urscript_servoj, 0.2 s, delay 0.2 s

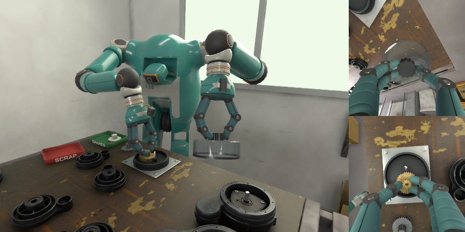R joints 70 22 -53 78 -119 79 -90, 527 44 42, 16 28 -95, 87 -49 1, 13, tips 0 -17 145, 12 14 146, -12 11 147. L joints 67 47 -36 80 -125 93 143, 619 259 147, 35 2 -94, -30 95 -9, 29, tips 0 24 145, 12 -23 146, -12 -22 146. Torso joints 482. Base. Camera 1113 226 325, -95 -15 -27, -15 99 1
servoj([1.2227, 0.3760, -0.9257, 1.3546, -2.0802, 1.3848, -1.5657]) # right
rq_move(229) # right
set_thumb([0.000, -0.017, 0.145]) # right
set_index([0.012, 0.014, 0.146]) # right
set_middle([-0.012, 0.011, 0.147]) # right
servoj([1.1698, 0.8136, -0.6226, 1.4040, -2.1777, 1.6172, 2.4951]) # left
rq_move(196) # left
set_thumb([0.000, 0.024, 0.145]) # left
set_index([0.012, -0.023, 0.146]) # left
set_middle([-0.012, -0.022, 0.146]) # left
set_torso([0.482])
set_base([0.000, 0.000, 0.0000])

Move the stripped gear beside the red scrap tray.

servoj([1.2353, 0.3826, -0.9188, 1.3672, -2.0672, 1.4008, -1.5579]) # right
rq_move(255) # right
set_thumb([0.000, -0.007, 0.141]) # right
set_index([0.012, 0.005, 0.143]) # right
set_middle([-0.012, 0.005, 0.144]) # right
servoj([1.1700, 0.8147, -0.6218, 1.4067, -2.1774, 1.6184, 2.4963]) # left
rq_move(225) # left
set_thumb([0.000, -0.003, 0.134]) # left
set_index([0.012, -0.003, 0.138]) # left
set_middle([-0.012, -0.002, 0.139]) # left
set_base([0.000, 0.000, 0.0001])
